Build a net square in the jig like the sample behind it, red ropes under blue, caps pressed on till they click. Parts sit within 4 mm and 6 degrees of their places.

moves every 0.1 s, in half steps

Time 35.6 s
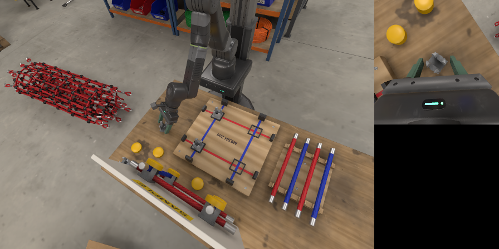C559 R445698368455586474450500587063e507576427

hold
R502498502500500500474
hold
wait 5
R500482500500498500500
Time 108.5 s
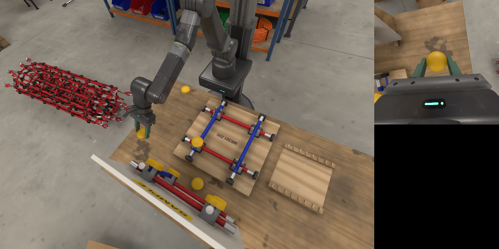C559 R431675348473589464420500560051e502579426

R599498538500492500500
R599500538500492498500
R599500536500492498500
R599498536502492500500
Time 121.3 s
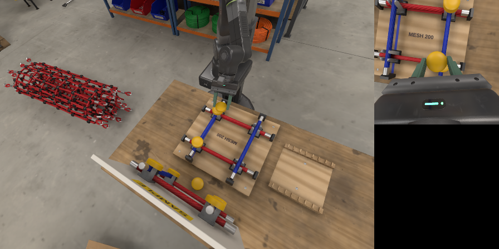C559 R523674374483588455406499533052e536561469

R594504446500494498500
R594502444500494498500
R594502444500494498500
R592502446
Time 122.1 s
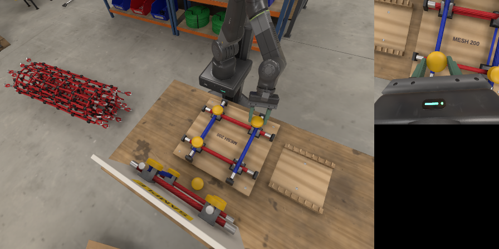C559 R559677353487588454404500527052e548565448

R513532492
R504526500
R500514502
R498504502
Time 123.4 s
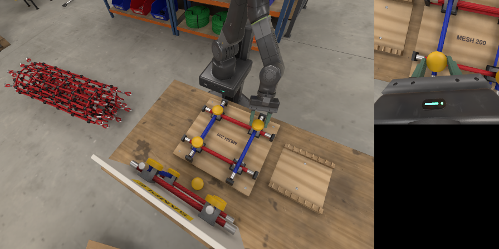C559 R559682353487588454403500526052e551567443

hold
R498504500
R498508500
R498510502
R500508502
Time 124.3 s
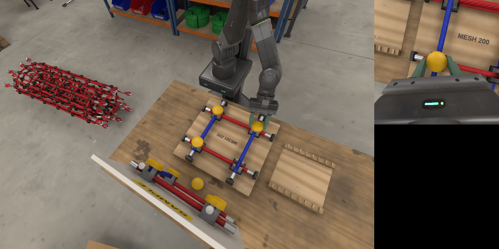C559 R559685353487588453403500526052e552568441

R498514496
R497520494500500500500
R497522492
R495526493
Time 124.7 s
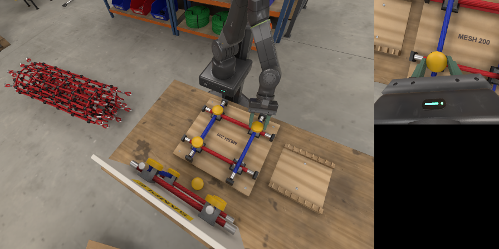C559 R559686352487587452403500526052e552568439

hold
hold
R498510498
R498500502
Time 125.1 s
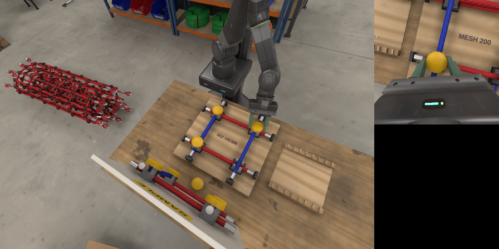C559 R559687352487587452403500525052e552568439

R499492504
R499484506
hold
hold
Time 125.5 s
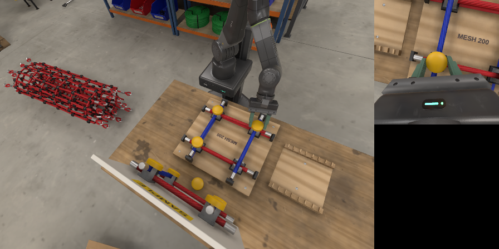C559 R559685353487588453403500526052e551567441

R500496502
hold
hold
hold
R498498498
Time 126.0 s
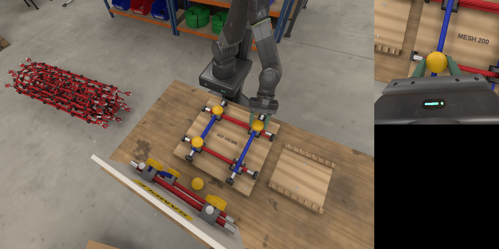C559 R559685353487588453403500526052e551567441

R498500496
R498504498
R498506502
R498506502
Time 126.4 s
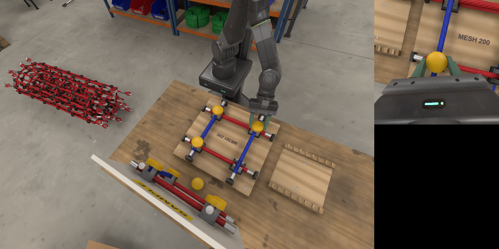C559 R559686352487587453403500526052e552568440

R498506502500500500516
hold
hold
hold
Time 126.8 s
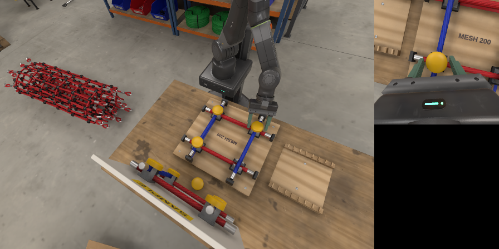C559 R559687352487587453403500526068e552568439

hold
hold
R499484504
R499468508
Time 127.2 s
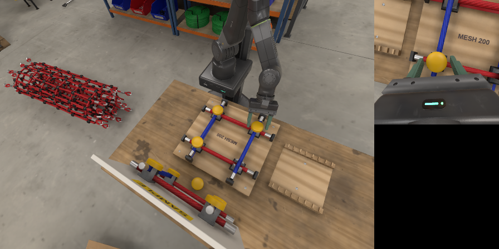C559 R559684353487587453403500526068e552568440

R497454508
R490450503500500500508
R476464489500504500500
R458480471498508500500
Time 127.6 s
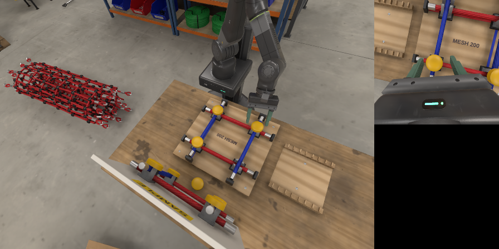C559 R556676351486587453404500528068e548565447

R440492453498510500500
R426496441498512500500
R419500435498514500500
R417498434496514500500
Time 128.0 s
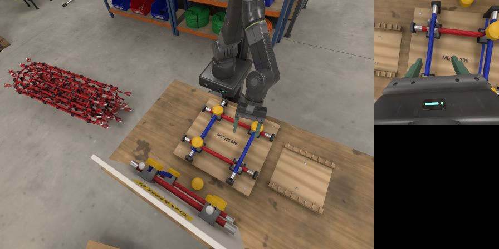C559 R540675338482587454407500536076e546568438

R415498432496514502500
R415498432498514502500
R417498434498514502500
R417498436496514502500
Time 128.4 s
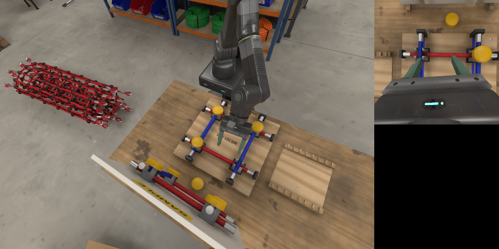C559 R521675323476586455411500546076e541573426

R417502434496514502500
R417506434496514500500
R419518435496514500500
R424532441496514502500
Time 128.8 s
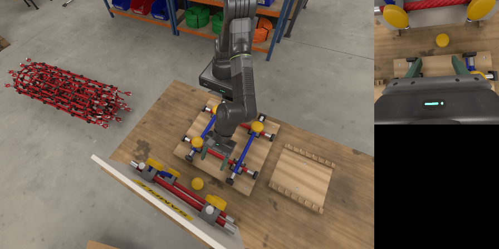C559 R503679308471585456417501555076e536580413

R431544446498514502500
R440548455498512502500
R456542467496510502500
R471532477496508502500
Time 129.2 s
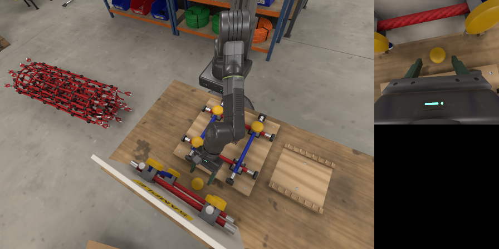C559 R491689298466584458422500562076e530591400

R482518488
R489508495500502500500
hold
R498500500
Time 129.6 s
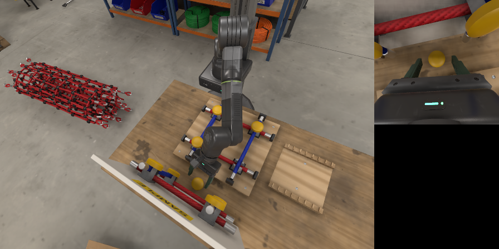C559 R489691297465584458423500564076e529594397

hold
R500498502
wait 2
R500498504
R502498504
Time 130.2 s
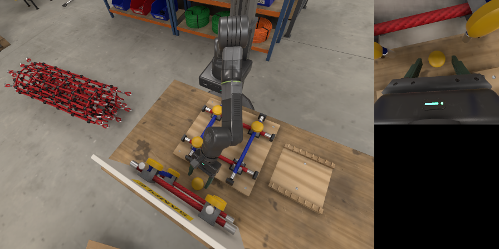C559 R489691297465584458423500564076e529594397

hold
hold
hold
R498508500
R498518498
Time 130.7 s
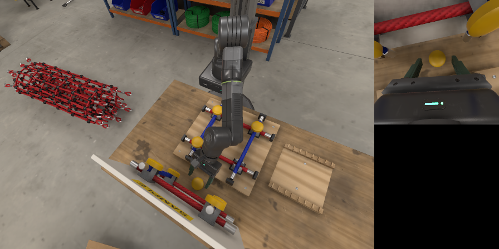C559 R490692296465584458423500564076e529595397

R495528495
R493532495
R494528497
R496518499
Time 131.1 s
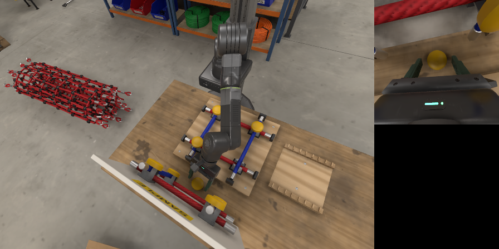C559 R489699295465584458423500564076e529599393

R498506500
hold
R500498502
R500498502498500500460
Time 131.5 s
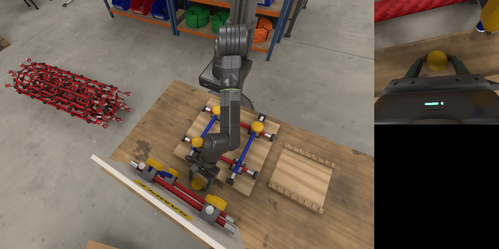C559 R488700295465584458423500564076e528599393

R500500502
R500500502500500500500
hold
hold
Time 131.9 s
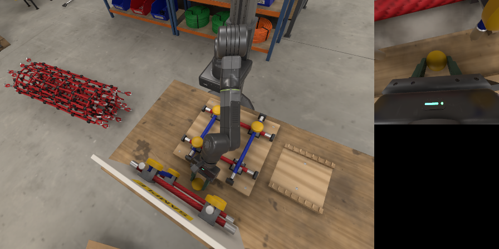C559 R488700295465584458423500564051e528599393

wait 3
R498482502500498500500
R500462502500494500500
R502438504500488500500
R506420503500484500500
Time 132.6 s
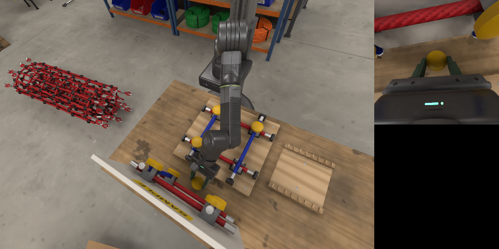C559 R489693294467584456420500560051e528596396

R519416508500482500500
R536422514500478500500
R559440523500478500500
R576462531500478500500
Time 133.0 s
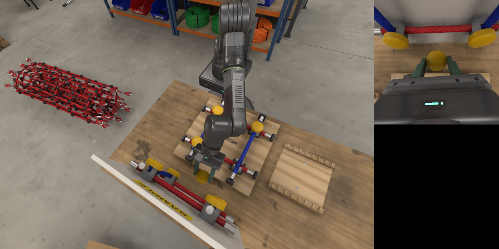C559 R497676297474584451411500546051e531586406

R591482537500476500500
R600494540500476498500
R602498540500476498500
R595498538502476500500
